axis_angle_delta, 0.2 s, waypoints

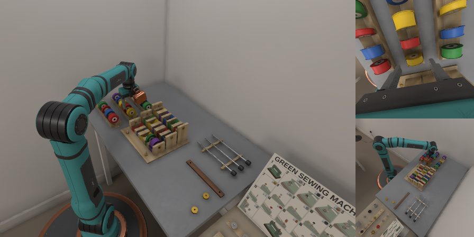R 286 493 95, 0 0 -100, 92 38 0, 72. Camera 246 -585 811, 24 76 -61, 96 -26 6

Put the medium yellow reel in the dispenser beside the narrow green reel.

position: 0.0 0.0 -1.3
